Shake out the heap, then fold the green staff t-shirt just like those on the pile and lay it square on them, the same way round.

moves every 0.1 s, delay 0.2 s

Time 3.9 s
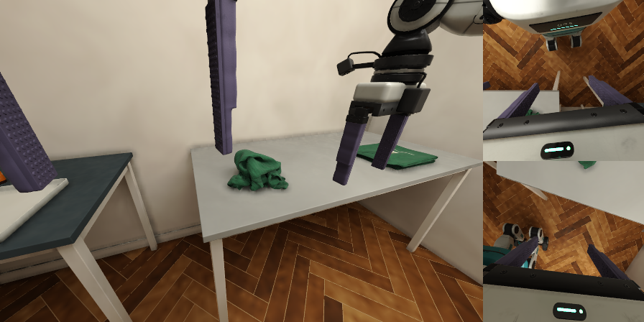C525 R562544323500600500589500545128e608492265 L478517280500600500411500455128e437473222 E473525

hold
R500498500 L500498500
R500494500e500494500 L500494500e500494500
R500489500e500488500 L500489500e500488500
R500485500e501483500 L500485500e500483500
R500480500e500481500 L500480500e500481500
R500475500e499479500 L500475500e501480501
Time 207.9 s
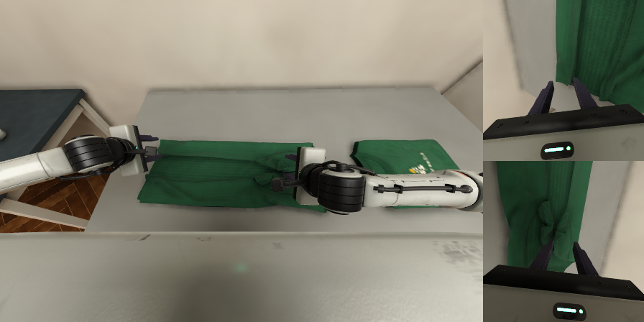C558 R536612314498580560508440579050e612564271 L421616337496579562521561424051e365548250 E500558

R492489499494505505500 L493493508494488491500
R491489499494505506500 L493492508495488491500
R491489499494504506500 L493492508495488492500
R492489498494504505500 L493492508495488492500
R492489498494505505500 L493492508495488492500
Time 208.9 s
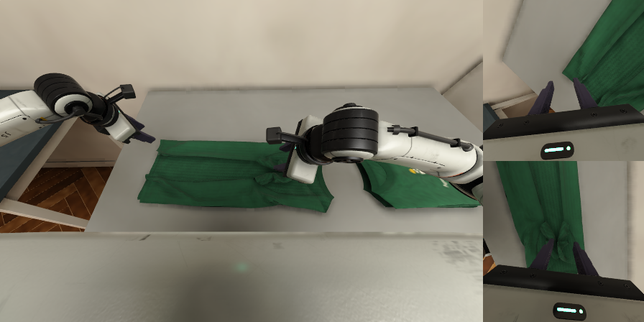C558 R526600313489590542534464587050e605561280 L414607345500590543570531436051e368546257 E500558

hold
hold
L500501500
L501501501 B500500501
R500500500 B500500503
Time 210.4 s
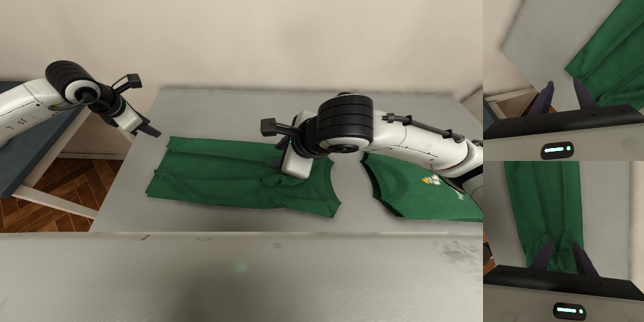C558 R523599313488591540533465588050e603561282 L420607350502591542568530433051e372549264 E500558

L518500509500504500500e508500513 B500500520
R498500500 L519500510500504500500 B500500521
L521499510500504500500 B500500522
R499500500 L521500510500504500500 B500500523
R499500500 L521500510501504500500 B500500524
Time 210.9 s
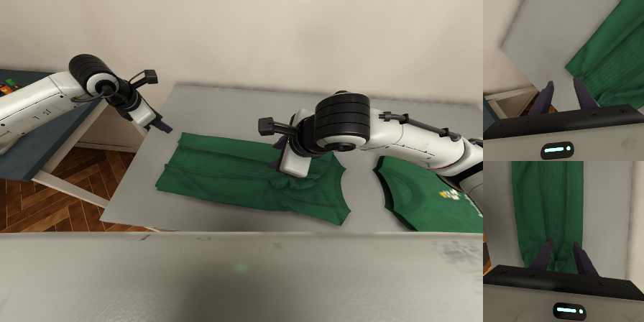C558 R522599314487591540532465588050e602561282 L431607355504591541563529429051e377550272 E500558

R499500500 L522500510500505500500 B500500524
R499500500500499500500 L524500510500505500500 B500500523
L525500510500505500500 B500500523
R500500500500500500500 L525500509500505500500 B500500523
L524500508501505499500 B500500523
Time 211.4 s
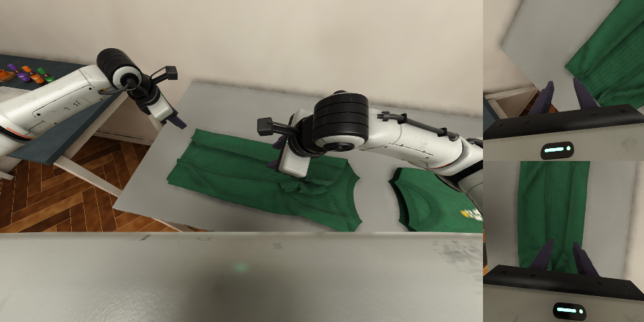C558 R522599314487591540531465588050e602561282 L443607361508591541557529423051e385552280 E500558

R500500500 L523500508501504499500 B500500522
R501500500 L523500507500504500500 B500500522
L524500507500505500500 B500500521
R501500499 L523500506500504500500 B500500519
R502500499500501500500 L522499506500504500500 B500500518
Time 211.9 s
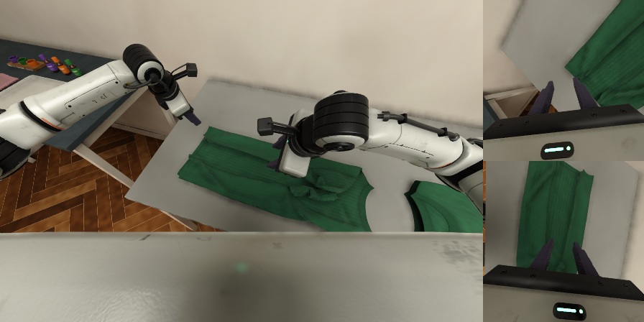C558 R522599314487591540531465588050e602561282 L457607365512591540550529418051e394553287 E500558

L521499505500504500500 B500500517
R502500500 L519500504500504500500 B500500516
R502500499 L518500504500503500500 B500500514
R503500499500501500500 L517500504501503500500 B500500512
R503500500 L516500503501503500500 B500500510
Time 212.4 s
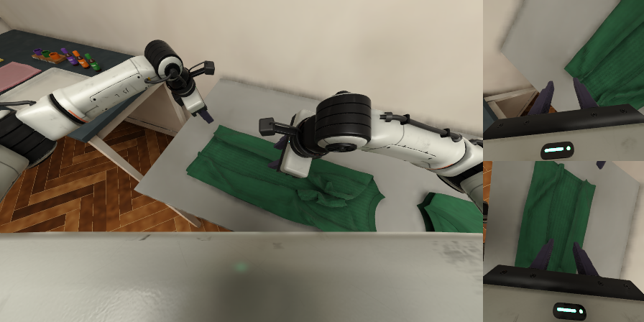C558 R523599313488591540532465588050e603561282 L468607368515591539544529415051e402553292 E500558

R503500500500501500500 L513500502500503500500 B500500508
R503500499 L511500502 B500500507
R503500499500501500500 L509500501500501500500 B500500505
R503500499 L507500501500501500500
R503500499500501500500 L506500501500502500500
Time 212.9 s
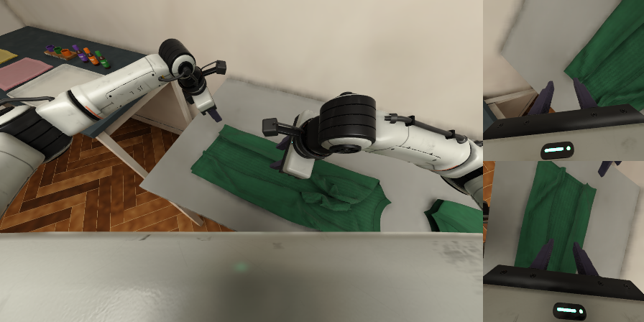C558 R525599313489591541534465587050e604561281 L475607369516591538540529413051e407553294 E500558

R503500499 L505500501
L503500500
L502500500
hold
hold
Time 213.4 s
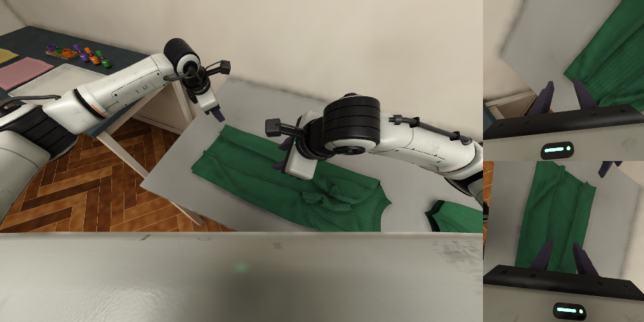C558 R526599313489591541535465587050e605561280 L477607369517591538539529413051e409553295 E500558

hold
L502500500 B500500502
R498500500 L504500500500501500500 B500500505
R496500501500499500500 L505500501 B500500509
R495500502500498500500 L507500501500501500500 B500500513
R495500501 L509500501500502500500 B500500516
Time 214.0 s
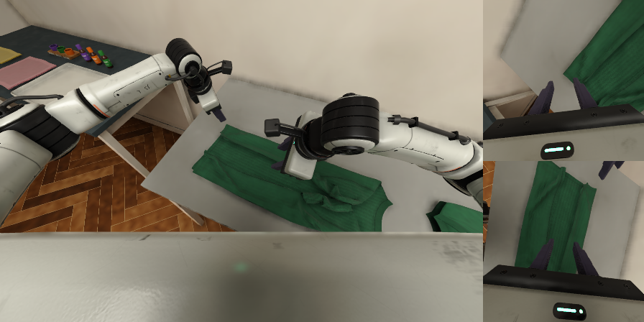C558 R525599313489591541534465587050e604561281 L479607369517591538538529412051e410553296 E500558

R495500501500499500500 L512500501500503500500 B500500518
R496500501500499500500 L516500502500503500500 B500500519
R497500501500499500500 L518500502500503500500 B500500520
R498500500 L519500501500503500500 B500500521
L519500501500503500500 B500500520
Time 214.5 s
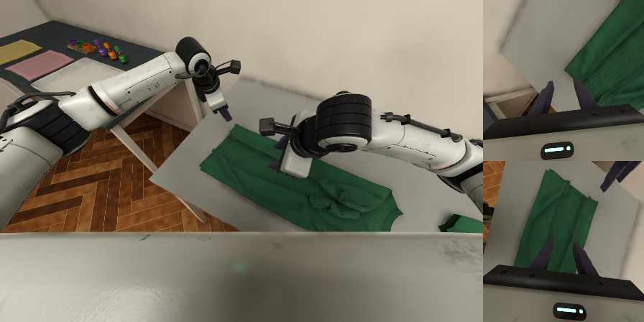C558 R523599313488591540532465588050e602561282 L486607370519591537534529410051e416552298 E500558

R500500500 L520500501500504500500 B500500517
R502500500 L520500501500504500500 B500500514
R504500499500501500500 L518500500500503500500 B500500512
R504500499 L514500500500503500500 B500500508
R505500499500501500500 L512500500 B500500504
